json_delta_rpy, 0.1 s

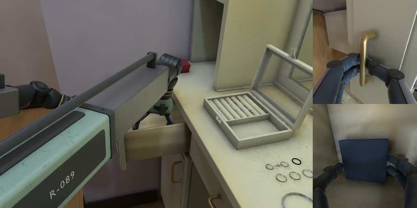R 671 -36 731, -16 16 -97, 69 -69 -23, 86, tips 0 -52 146, 12 51 147, -12 51 147. L 636 127 735, 57 -58 -58, 41 -42 81, 0, tips 0 3 143, 12 -3 145, -12 -3 145. Camera 99 -402 1287, 72 44 -54, 52 -85 0

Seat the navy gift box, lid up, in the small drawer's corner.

{"right": {"position": {"x": -1.7, "y": 2.1, "z": -0.3}, "rotation": {"roll": 0.1, "pitch": 0.2, "yaw": 0.0}, "grip": 0.62, "thumb": {"thumb_x": 0.0, "thumb_y": 0.9, "thumb_z": 0.0}}}
